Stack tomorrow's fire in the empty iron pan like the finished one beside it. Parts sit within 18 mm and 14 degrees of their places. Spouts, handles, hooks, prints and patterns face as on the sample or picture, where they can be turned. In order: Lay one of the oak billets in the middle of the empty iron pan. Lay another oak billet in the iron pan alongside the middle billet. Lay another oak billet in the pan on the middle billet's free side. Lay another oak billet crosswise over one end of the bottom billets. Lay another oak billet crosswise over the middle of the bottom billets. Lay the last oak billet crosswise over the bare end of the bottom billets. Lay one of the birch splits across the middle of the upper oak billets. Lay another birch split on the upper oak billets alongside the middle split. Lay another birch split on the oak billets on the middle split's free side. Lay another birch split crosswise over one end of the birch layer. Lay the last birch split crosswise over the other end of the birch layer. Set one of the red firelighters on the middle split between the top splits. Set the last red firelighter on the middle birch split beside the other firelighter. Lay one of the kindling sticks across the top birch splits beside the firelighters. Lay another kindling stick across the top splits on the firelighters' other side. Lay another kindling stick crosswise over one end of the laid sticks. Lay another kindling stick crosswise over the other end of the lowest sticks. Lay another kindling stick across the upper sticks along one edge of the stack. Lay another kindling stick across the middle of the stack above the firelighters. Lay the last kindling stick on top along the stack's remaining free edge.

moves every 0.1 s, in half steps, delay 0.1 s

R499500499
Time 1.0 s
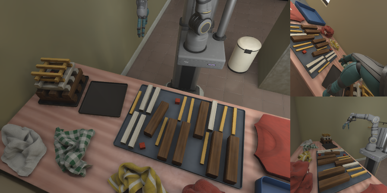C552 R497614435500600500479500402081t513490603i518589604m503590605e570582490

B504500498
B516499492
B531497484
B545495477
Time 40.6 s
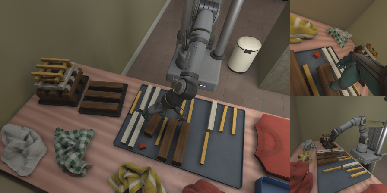C552 R507671349500600500400500508050t512508605i518570605m504571605e557592419

R567518433500544500500
R554522446498536499500
R536524462498524499500
R519520479498514499500
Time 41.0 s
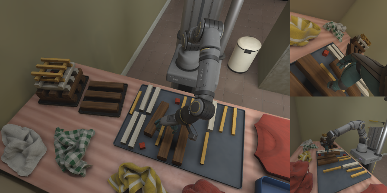C552 R518674338500600500405500532050t512508605i518570605m504571605e560603406

R507512490
hold
hold
hold
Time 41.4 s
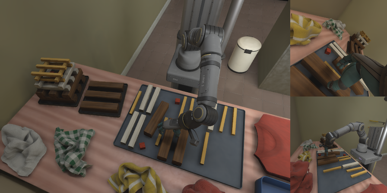C552 R520676336500600500407500536050t512508605i518570605m504571605e560607403

hold
hold
R496498502
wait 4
R498510503
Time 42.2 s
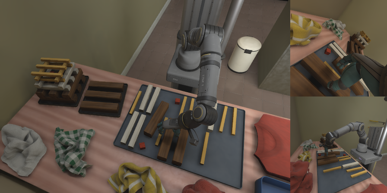C552 R520676336500600500407500536050t512508605i518570605m504571605e560606403

R498522506
R498540506
R498550503
R497546500
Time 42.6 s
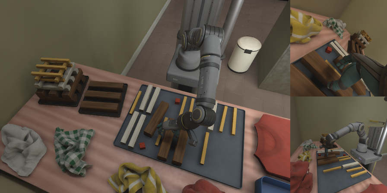C552 R520681337500600500407500536050t512508605i518570605m504571605e560607402

R499536502t500502500i500497500m500497500
R499520502t500505500i500495500m500495500
Ri500495500m500495500
Rt500505500i500495500m500495500
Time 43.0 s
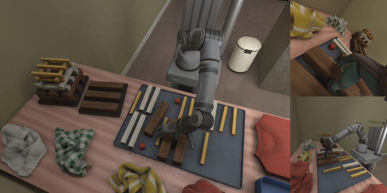C552 R519686337500600500407500536044t512511605i518567605m504567605e560609401

Rt500504500i500495500m500495500
Rt501506500m500498500
Rt502521495i500487497m500494498
Rt503534489i499479494m500490497
Rt504537486i499476492m500488496
Rt503537486i499475492m500486496
Rt503534488i499476493m500487496
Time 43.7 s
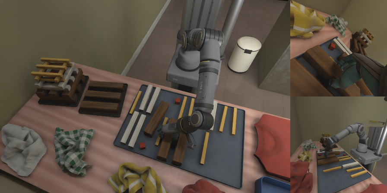C552 R519687337500600500407500536036t513515604i517563605m504564605e560609401

R497494500t502528491i500480495m500489497
R497484500t502523494i500484496m500491498
R497460500t501518496i500487497m501493498
R495432504t501514497i500489498m501494499
R478410516500498500500t500512498i500491499m500495499
